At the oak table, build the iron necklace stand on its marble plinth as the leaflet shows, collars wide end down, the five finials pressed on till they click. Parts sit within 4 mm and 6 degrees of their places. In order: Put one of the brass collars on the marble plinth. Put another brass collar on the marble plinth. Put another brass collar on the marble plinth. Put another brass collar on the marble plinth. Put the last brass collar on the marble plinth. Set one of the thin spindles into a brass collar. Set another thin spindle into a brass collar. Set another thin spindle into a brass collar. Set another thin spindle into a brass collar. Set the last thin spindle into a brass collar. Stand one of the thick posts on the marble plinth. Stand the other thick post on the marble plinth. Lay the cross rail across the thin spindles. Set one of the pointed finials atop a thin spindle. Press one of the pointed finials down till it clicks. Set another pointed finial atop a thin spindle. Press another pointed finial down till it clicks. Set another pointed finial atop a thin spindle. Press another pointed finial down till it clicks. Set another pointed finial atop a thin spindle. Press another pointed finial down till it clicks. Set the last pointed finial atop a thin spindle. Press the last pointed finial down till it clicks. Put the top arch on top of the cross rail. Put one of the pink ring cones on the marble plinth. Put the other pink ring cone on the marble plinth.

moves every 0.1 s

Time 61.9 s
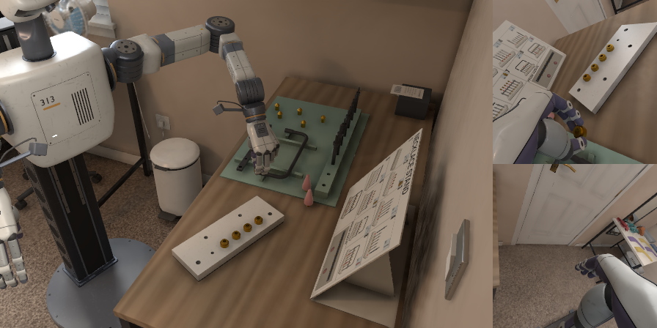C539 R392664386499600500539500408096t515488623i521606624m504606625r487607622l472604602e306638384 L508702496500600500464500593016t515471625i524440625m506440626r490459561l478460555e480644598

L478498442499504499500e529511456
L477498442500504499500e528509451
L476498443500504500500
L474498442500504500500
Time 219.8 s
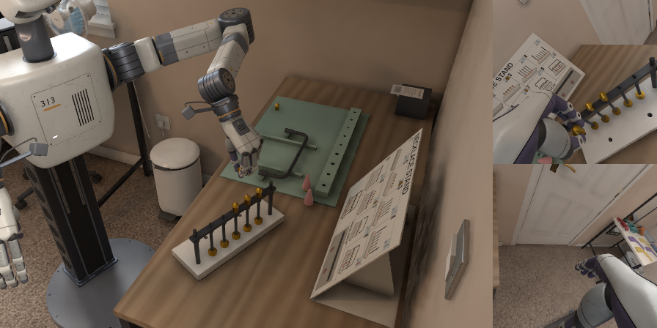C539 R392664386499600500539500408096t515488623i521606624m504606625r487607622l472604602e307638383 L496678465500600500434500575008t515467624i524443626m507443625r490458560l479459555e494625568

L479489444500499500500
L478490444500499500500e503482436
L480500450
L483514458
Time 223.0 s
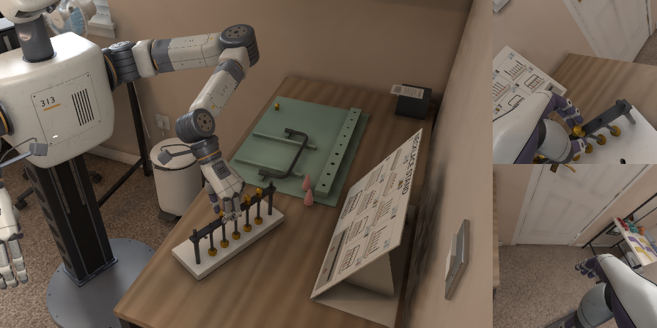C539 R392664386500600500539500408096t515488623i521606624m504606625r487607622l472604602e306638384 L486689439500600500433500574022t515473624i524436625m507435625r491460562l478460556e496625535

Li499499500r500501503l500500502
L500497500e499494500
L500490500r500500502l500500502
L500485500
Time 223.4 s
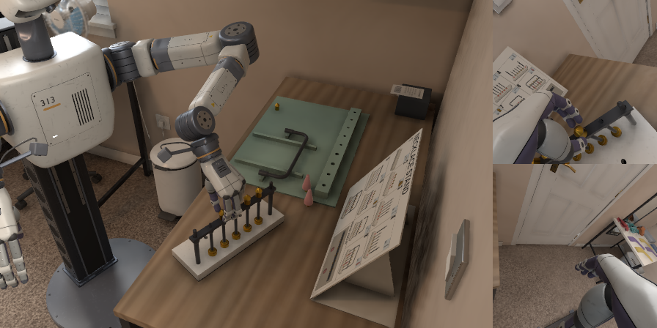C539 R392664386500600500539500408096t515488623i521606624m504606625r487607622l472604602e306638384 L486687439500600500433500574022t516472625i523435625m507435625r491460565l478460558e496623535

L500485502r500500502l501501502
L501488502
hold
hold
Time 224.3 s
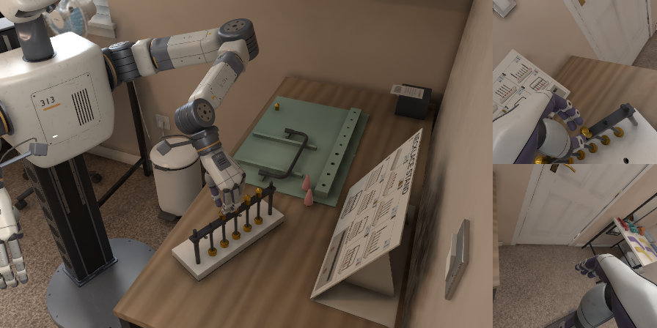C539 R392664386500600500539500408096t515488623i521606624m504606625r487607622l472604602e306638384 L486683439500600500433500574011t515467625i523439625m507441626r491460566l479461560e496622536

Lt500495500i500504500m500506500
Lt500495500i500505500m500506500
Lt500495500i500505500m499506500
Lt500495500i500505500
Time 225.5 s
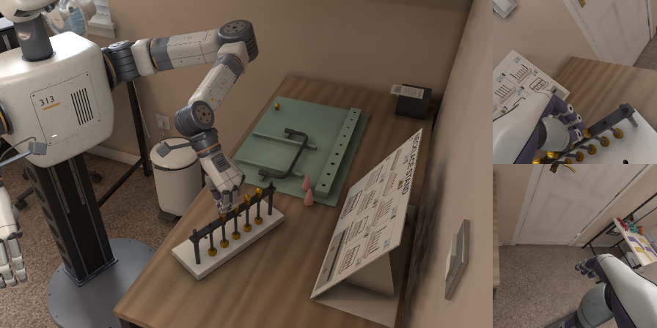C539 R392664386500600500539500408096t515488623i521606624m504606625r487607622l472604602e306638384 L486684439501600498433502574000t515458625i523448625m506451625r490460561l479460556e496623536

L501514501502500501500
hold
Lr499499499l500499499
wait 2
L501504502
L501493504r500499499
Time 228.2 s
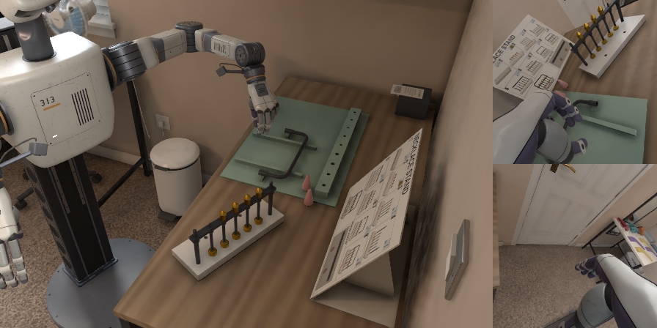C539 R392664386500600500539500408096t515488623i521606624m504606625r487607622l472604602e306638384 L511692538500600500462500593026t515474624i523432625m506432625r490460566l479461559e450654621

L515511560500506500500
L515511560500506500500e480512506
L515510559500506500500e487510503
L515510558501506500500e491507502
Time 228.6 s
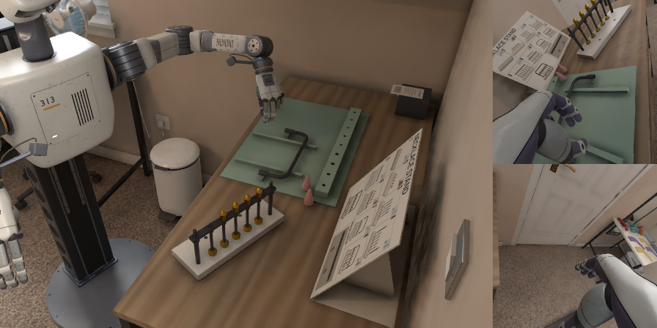C539 R392664386500600500539500408096t515488623i521606624m504606625r487607622l472604602e306638384 L517696561500600499469501595026t515474624i523432625m506432625r490460566l479461559e442658624

L515510559501507500500e496502501
L515510559501507500500e501502499
L515510559501506500500e505500498
L515510558501506500500e510497497
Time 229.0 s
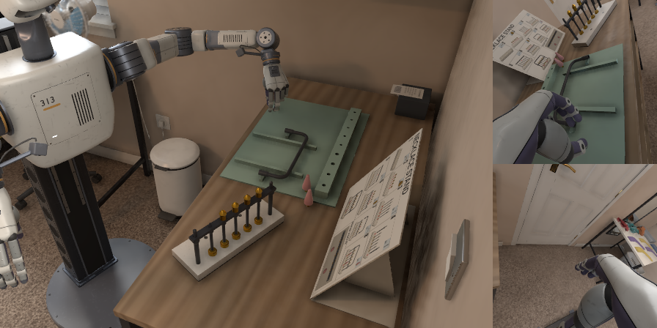C539 R392664386500600500539500408096t515488623i521606624m504606625r487607622l472604602e306638384 L522699584500600500478500597026t515474624i523432625m506432625r490460566l479461559e441659624

L515510559501506500500e515497495
L515511558501506500500e519495493
L513516552500505500500
L511522542501504500500
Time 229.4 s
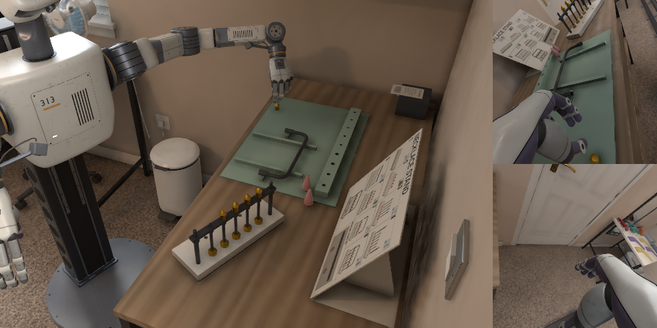C539 R392664386500600500539500408096t515488623i521606624m504606625r487607622l472604602e306638384 L528704605500600499485501599026t515474624i523432625m506432625r490460566l479461559e448657621

L507523526501503500500
L504520513
L501512504
L500506501
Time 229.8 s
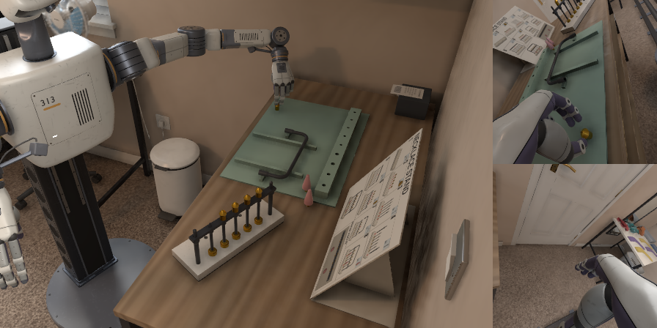C539 R392664386500600500539500408096t515488623i521606624m504606625r487607622l472604602e306638384 L530711613500600500488500599026t515474624i523432625m506432625r490460566l479461559e453656619

hold
hold
hold
L500507499
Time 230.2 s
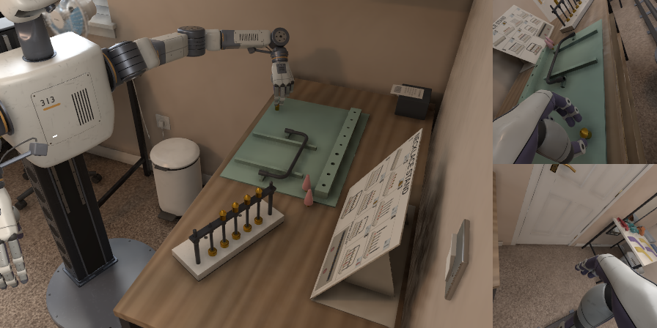C539 R392664386500600500539500408096t515488623i521606624m504606625r487607622l472604602e306638384 L530712613500600500488500599026t515474624i523432625m506432625r490460566l479461559e453656619

L500514499
L500518500
L500516500
L500510500
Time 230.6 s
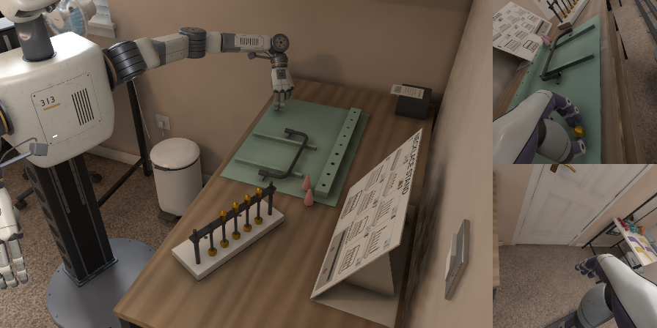C539 R392664386500600500539500408096t515488623i521606624m504606625r487607622l472604602e306638384 L530718612500600500488500599026t515474624i523432625m506432625r490460566l479461559e453658619

hold
hold
L500500500t500495500i500504500m500504500
hold
Lt500495500i500504500m500504500
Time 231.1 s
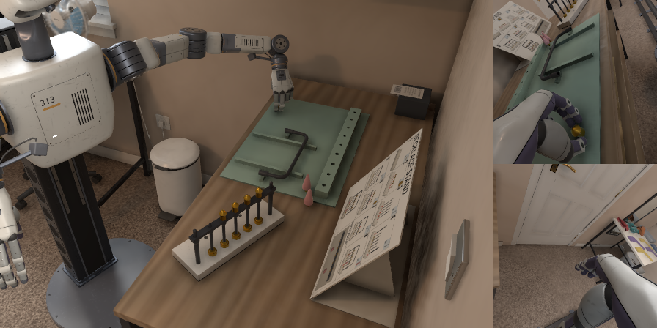C539 R392664386500600500539500408096t515488623i521606624m504606625r487607622l472604602e306638384 L530719612500600500488500599020t515470624i523435625m506435625r490460566l479461559e453658619

Lt500496500i500504500m500504500
Lt500496500i500504500m500504500
Lt500496500i500504500m500505500
Lt500496500i500504500m500505500
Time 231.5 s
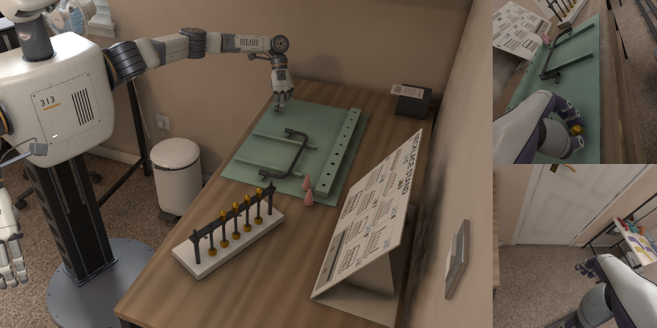C539 R392664386500600500539500408096t515488623i521606624m504606625r487607622l472604602e306638384 L530719612500600500488500599011t515466625i523440625m506440625r490460566l479461559e453658619

Lt499500500i500504500m500505500
Lt500499500i500501500m500501500
Lt500494498i500501499m500502499r500500499
Lt501491497r500500497l501499498
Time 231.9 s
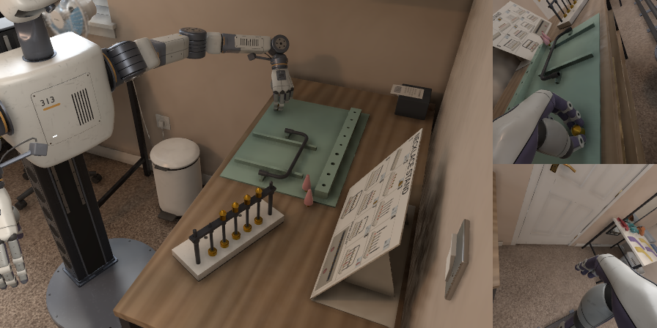C539 R392664386500600500539500408096t515488623i521606624m504606625r487607622l472604602e306638384 L530718612500600500488500599010t515466625i524442625m506442626r490460566l479461559e453658619

Li500502500m500503499
Lt500494498i499503499m500504498r500500497l501500497
Li499504499r500500497l500500498
Ll500500498
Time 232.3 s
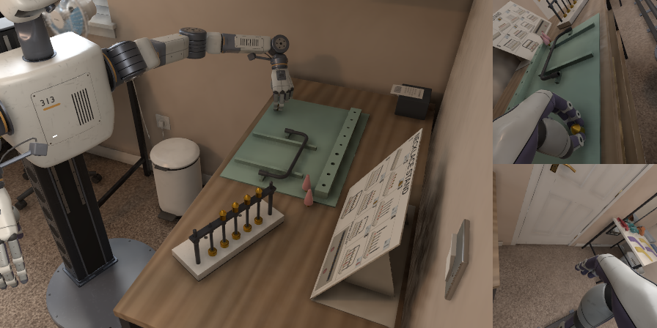C539 R392664386500600500539500408096t515488623i521606624m504606625r487607622l472604602e306638384 L530718612500600500488500599008t516464624i524442625m507442625r490460562l479461556e453658619

hold
L500494499r500499498l500499498
L499483498
L497474487500498500500
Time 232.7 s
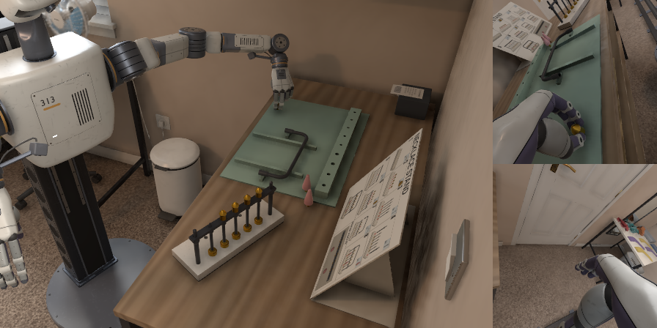C539 R392664386500600500539500408096t515488623i521606624m504606625r487607622l472604602e306638384 L530716612500600500488500599008t516465624i524442625m507442625r490459560l478460554e453657619

L491471470500497500500
L487474453500495500500
L484480443500495500500
L483485441500494500500e480506507
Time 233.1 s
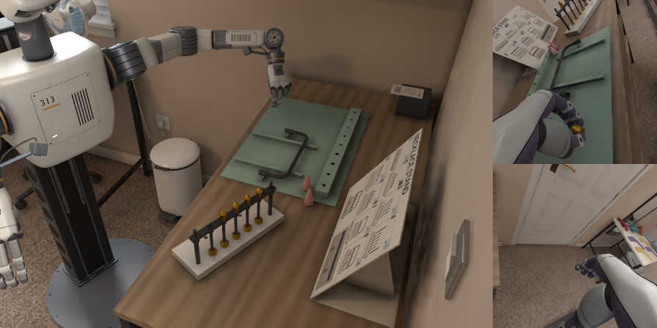C539 R392664386500600500539500408096t515488623i521606624m504606625r487607622l472604602e306638384 L525706597500600501482499598008t516465624i524442625m507442625r490459559l478460554e444658623

L483487439499494500500e484505505
L483488439499494500500e490503503
L483487439499494500500e495499502
L482488439499494500500e499497501
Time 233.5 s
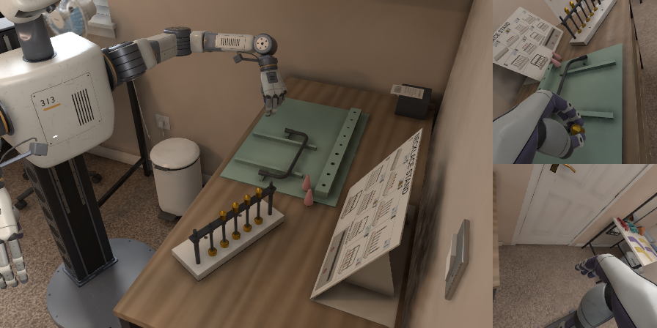C539 R392664386500600500539500408096t515488623i521606624m504606625r487607622l472604602e306638384 L519702574500600501475499597008t516465624i524442625m507442625r490459559l478460554e440659624

L483487440499494500500e505495499
L483488440499494500500e511493497
L483488439500494500500e516491496
L483488439500494500500e521490494
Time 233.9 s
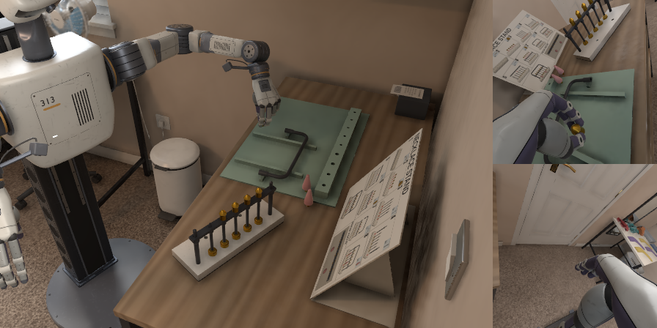C539 R392664386499600500539500408096t515488623i521606624m504606625r487607622l472604602e306638384 L512697551500600501467499594008t516465624i524442625m507442625r490459559l478460554e443656624

L483487439499494500500e526488491
L483487439499494500500e531485488
L483487440499494500500e536484483
L483487439500494500500e541482479
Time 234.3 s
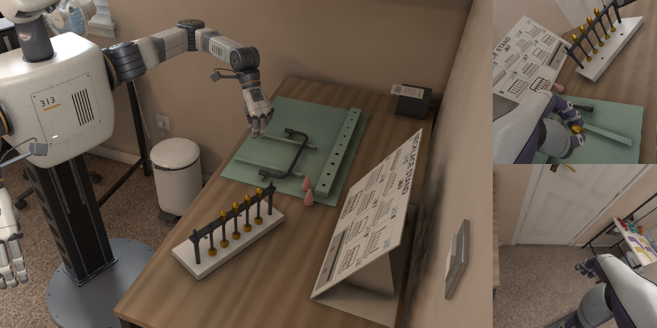C539 R392664386499600500539500408096t515488623i521606624m504606625r487607622l472604602e307638383 L506692528501600501460499592008t516465624i524442625m507442625r490459559l478460554e455650619

L483487439499494500500e544480473
L482487439499494500500
L482487439499494501500
L483487439500494500500
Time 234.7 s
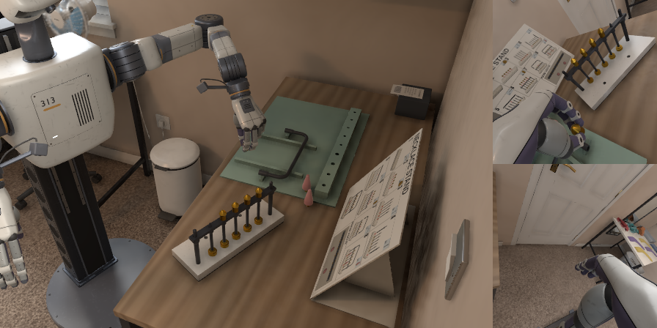C539 R392664386499600500539500408096t515488623i521606624m504606625r487607622l472604602e307638383 L499687504500600500453500588008t516465624i524442625m507442625r490459559l478460554e472642607

L483488440500494500500e545472445
L483488440500494500500e540469442
L483487440499494500500
L483487439500494500500
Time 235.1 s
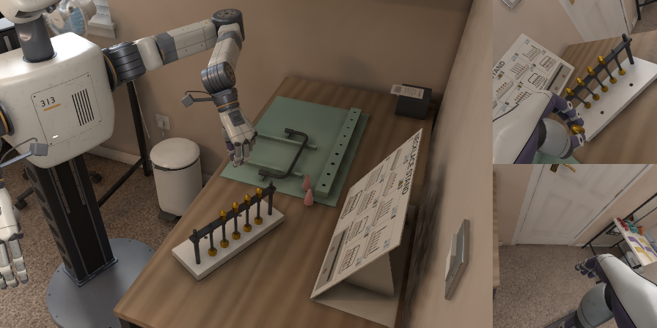C539 R392664386499600500539500408096t515488623i521606624m504606625r487607622l472604602e307638383 L492683481500600501446500584008t516465624i524442625m507442625r490459559l478460554e488631585

L483487439500494500500
L483488439500494500500t499495499r500499499
L483487440499494500500
L482488440499494500500e504480430
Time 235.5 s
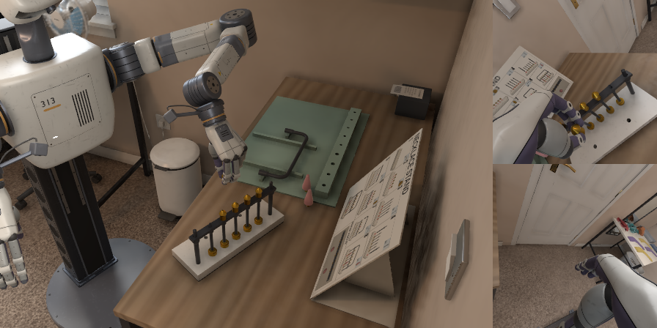C539 R392664386499600500539500408096t515488623i521606624m504606625r487607622l472604602e307638383 L486678458500600501440499580008t515465624i524442625m507442625r490459559l478460554e495622557

L482489440499494500500e498481430
L484498445500494500500
L487513453500495500500
L491525468
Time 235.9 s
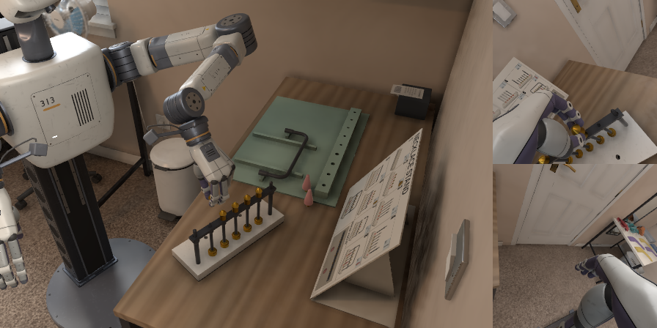C539 R392664386499600500539500408096t515488623i521606624m504606625r487607622l472604602e307638383 L480677436500600501434499575008t515465624i524442625m507442625r490458559l478460554e494618532

L496527484
L499519495499499499500
L500509500
hold
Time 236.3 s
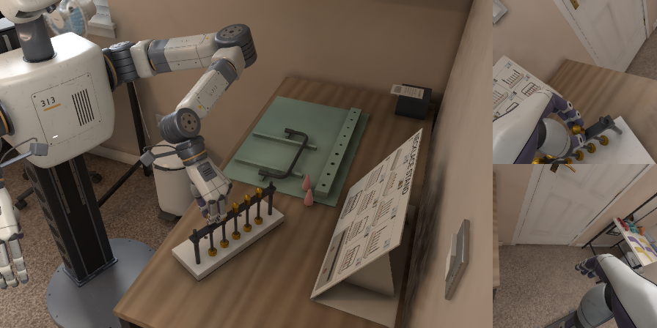C539 R392664386499600500539500408096t515488623i521606624m504606625r487607622l472604602e307638383 L479685432500600501433500574008t515465624i524442625m507442625r490458559l478460554e494622526

hold
hold
hold
L500502501
L500504501
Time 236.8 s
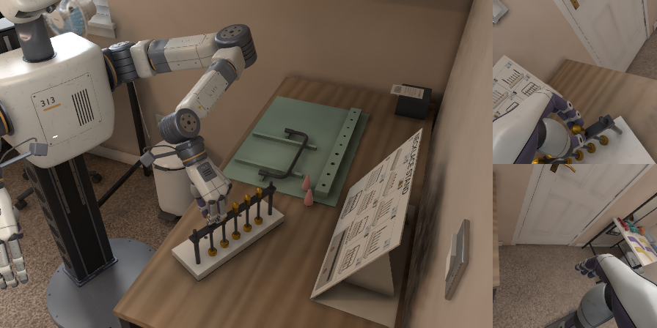C539 R392664386500600500539500408096t515488623i521606624m504606625r487607622l472604602e306638384 L479685432500600500433500574008t515465624i524442625m507442625r490458559l478460554e494622527

L500505500
L500505500
L500506500
L500506500
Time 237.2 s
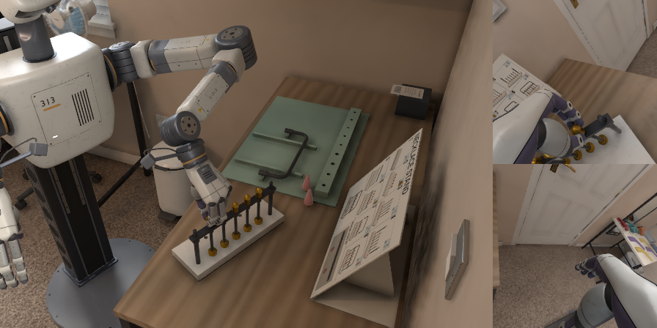C539 R392664386500600500539500408096t515488623i521606624m504606625r487607622l472604602e306638384 L479687432500600500433500574008t515465624i524442625m507442625r490458559l478460554e494623526

L500506500
L500505500e500500499
Le500498500
hold
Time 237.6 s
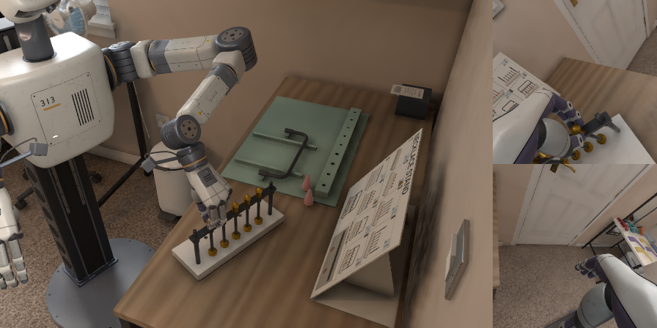C539 R392664386500600500539500408096t515488623i521606624m504606625r487607622l472604602e306638384 L479689432500600500433500574008t515465624i524442625m507442625r490458559l478460554e494623526

hold
hold
Lt500497499i500501499m500502499
L500500500t501500500i500501500m500501500
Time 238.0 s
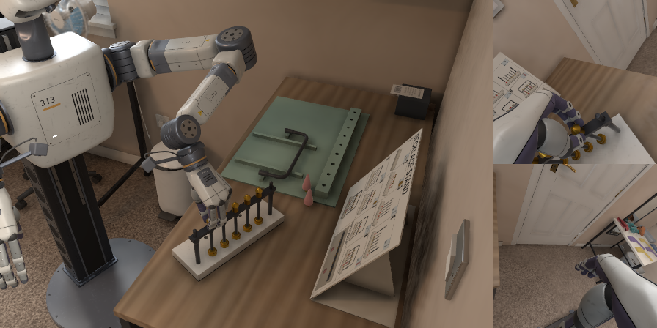C539 R392664386500600500539500408096t515488623i521606624m504606625r487607622l472604602e306638384 L479689432500600500433500574009t515465624i524442625m507442625r490458559l478460554e494623526

Lt500502500i500498500m500498500
Lt500504500i500496500m500495500
Lt499506500i500493500m500493500r500500502l500500501
Lt500504500r500500503l500501503
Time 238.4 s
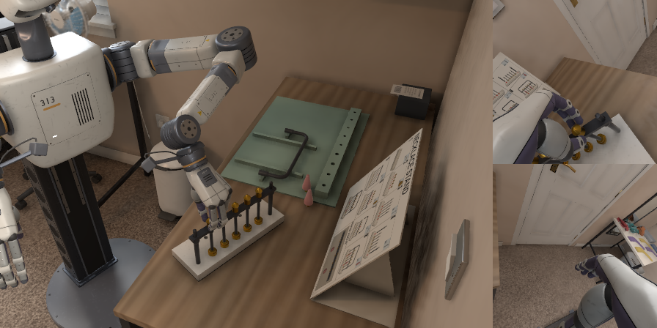C539 R392664386500600500539500408096t515488623i521606624m504606625r487607622l472604602e306638384 L479689432500600500433500574019t515470625i524437625m507436625r490459560l478460554e494623526

Lt500502500i500497500m500498500r500500504l500501504
Ll501501504
L500497500r500500502
L500491500r500500502
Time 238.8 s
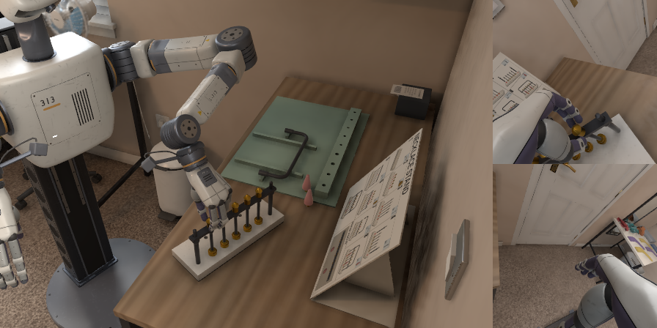C539 R392664386500600500539500408096t515488623i521606624m504606625r487607622l472604602e306638384 L479688432500600500433500574021t515471625i524435625m507435625r490459563l479461559e494623526

L500486500l500500501
L501484501r500500502
L501488501r500501501
hold
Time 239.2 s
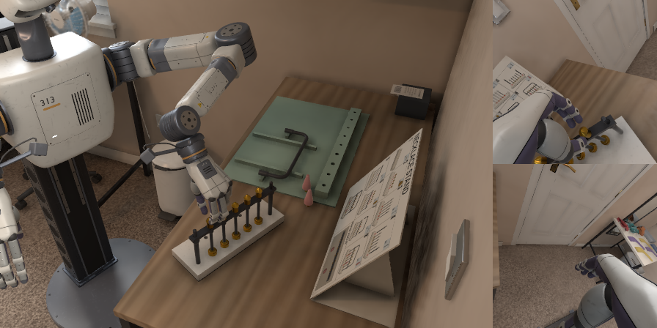C539 R392664386500600500539500408096t515488623i521606624m504606625r487607622l472604602e306638384 L479683433500600500433500574021t515471625i524435625m507435625r490459565l479461559e494621527

Lr500501501
L500500500
Lt500494500i500504500m500505500
hold
Li500504500m500505500
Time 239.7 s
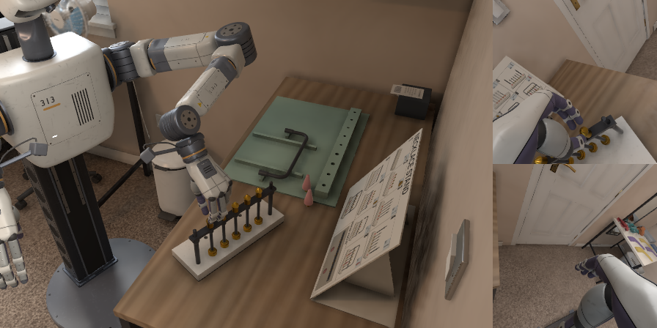C539 R392664386500600500539500408096t515488623i521606624m504606625r487607622l472604602e306638384 L479683433500600500433500574013t515467625i524439625m507439625r490460566l479461559e494621527

Lt500495500i500504500m500506500
Lt500495500i500504500m500505500
Lt500495500i500504500m500506500
Lt500495500i500504500m500506500
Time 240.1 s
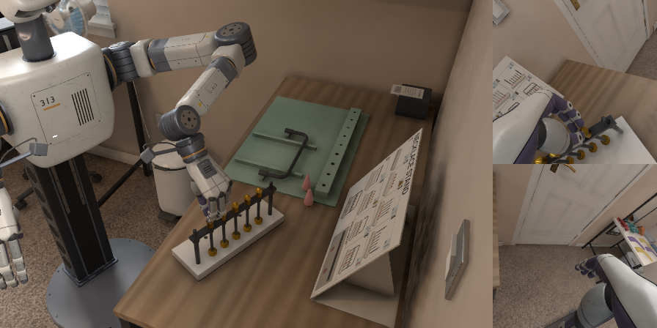C539 R392664386500600500539500408096t515488623i521606624m504606625r487607622l472604602e306638384 L479683433500600500433500574002t515461625i524443625m507446626r490460566l479461559e494621527

Lt500495500i500504500
L500502500i500505500
L500505500i500505500
L500508500t500495498i499501499m499503498r500500499
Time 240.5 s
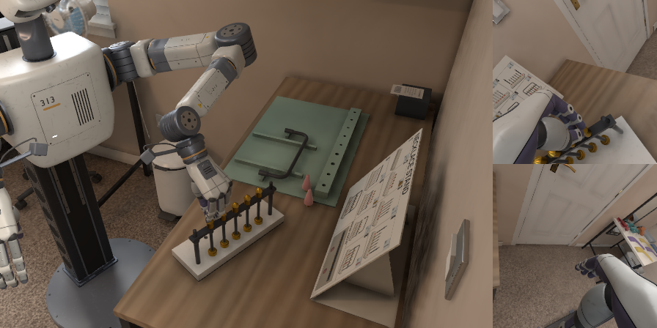C539 R392664386500600500539500408096t515488623i521606624m504606625r487607622l472604602e306638384 L479684433501600500433500574000t515459625i524448626m507449626r490460566l479461559e494621527

L500509500t500494498i499501499m499505498r500500497l500500498
L500511500t500493498
L500513500r500500497l501500497
L501514501m500502499r500500497
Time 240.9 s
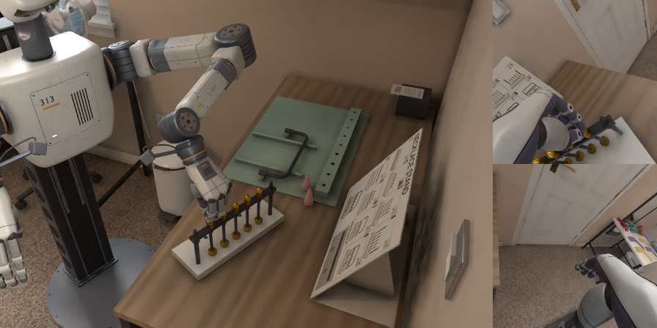C539 R392664386500600500539500408096t515488623i521606624m504606625r487607622l472604602e306638384 L479684432501600499433501574000t515458625i524447625m506451625r490460563l479461557e494622527

Lm500503499l501499498
hold
Lr499499498l500499498
hold
hold
